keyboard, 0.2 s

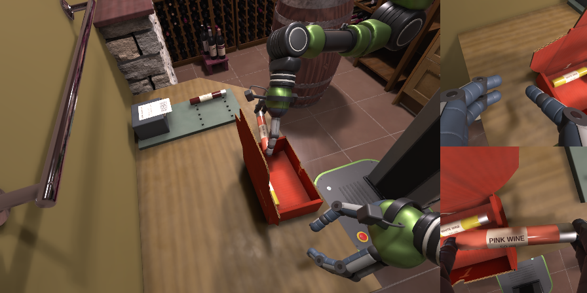R 71 490 431, -25 97 -2, -4 1 100, 126, tips 0 -82 141, 12 82 141, -12 82 142. L 123 419 104, -70 71 10, 21 6 98, 32, tips 0 25 146, 12 -24 147, -12 -24 146. Base. Camera 1410, -10 78 61, 99 12 0

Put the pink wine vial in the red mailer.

R> d11 s46 i1 q5 L> x1
